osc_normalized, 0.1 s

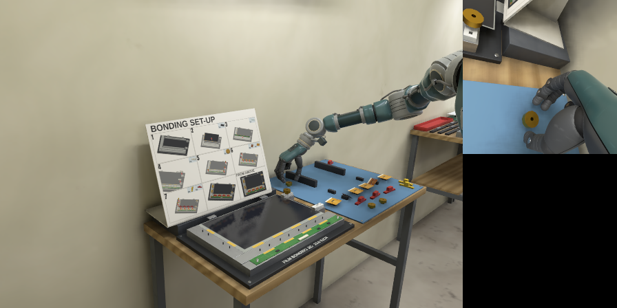R 394 -573 32, -1 0 -100, 99 16 -1, 39, tips 15 20 125, 24 74 125, 7 74 125, -10 40 66, -22 39 59. Base. Camera 693 796 565, -5 -95 -30, -100 5 1

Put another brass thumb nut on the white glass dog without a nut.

[0.000, 0.007, -0.028, 0.000, 0.000, 0.000, 0.19, 0.000, 0.000, 0.000, 0.000, 0.000, 0.000, 0.000, 0.000, 0.000, 0.000, 0.000, 0.000, 0.000, 0.000, 0.000, 0.000, 0.000, 0.000]
